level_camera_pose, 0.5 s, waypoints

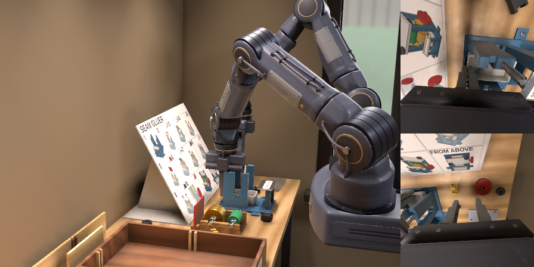R 135 440 1721, 0 100 0, 26 0 97, 36. L 81 514 1554, 0 100 -1, 96 0 -27, 2. Base. Camera 552, 0 21 98, 100 -2 0
R534610680500600500526500597036 L520628639500600499596500473002 B500500500

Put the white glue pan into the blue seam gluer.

L520630639500600499596500473014
